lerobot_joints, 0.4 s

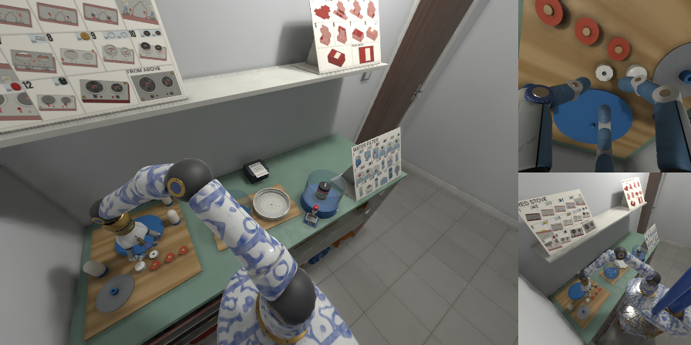R joints -19 49 33 83 -30 57 -31, 479 346 951, 0 0 -100, 0 100 0, 40, tips 0 -28 146, 24 14 146, -24 14 147. Torso joints 594. Base. Camera 12 110 1623, 63 -36 -69, -50 -87 0
{"j1.pos": -18.8, "j2.pos": 49.1, "j3.pos": 33.1, "j4.pos": 82.5, "j5.pos": -29.6, "j6.pos": 57.0, "j7.pos": -30.7, "grip.pos": 28, "thumb_x.pos": 0.0, "thumb_y.pos": -28.1, "thumb_z.pos": 146.2, "index_x.pos": 24.3, "index_y.pos": 13.8, "index_z.pos": 146.4, "middle_x.pos": -24.0, "middle_y.pos": 13.8, "middle_z.pos": 146.6, "t1.pos": 593.7, "forward.pos": 0.0, "left.pos": 0.0, "turn_left.pos": 0.0}

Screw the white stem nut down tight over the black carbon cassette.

{"j1.pos": -19.2, "j2.pos": 50.6, "j3.pos": 32.4, "j4.pos": 83.1, "j5.pos": -30.4, "j6.pos": 55.0, "j7.pos": -30.3, "grip.pos": 28, "thumb_x.pos": 0.0, "thumb_y.pos": -28.1, "thumb_z.pos": 146.2, "index_x.pos": 24.5, "index_y.pos": 13.5, "index_z.pos": 146.7, "middle_x.pos": -23.9, "middle_y.pos": 13.8, "middle_z.pos": 146.7, "t1.pos": 593.7, "forward.pos": -0.2, "left.pos": 0.0, "turn_left.pos": 0.0}
